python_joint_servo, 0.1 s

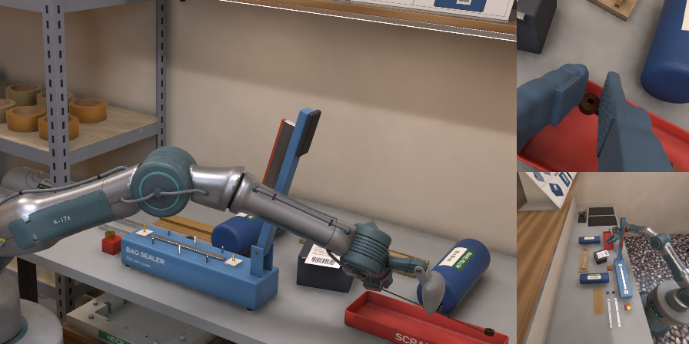R joints 79 59 52 57 65 78, 367 -736 90, 79 -6 -61, -4 -100 4, 15. Torso joints 19. Base. Camera -1129 -912 854, 90 27 -34, 31 -95 4
arm.servo_j([1.378, 1.025, 0.912, 0.998, 1.141, 1.367])
arm.gripper.move(0.015)
torso.move(0.019)
base.move(0.000, 0.000, 0.000)

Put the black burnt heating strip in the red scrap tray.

arm.servo_j([1.379, 1.053, 0.928, 1.016, 1.117, 1.325])
arm.gripper.move(0.000)
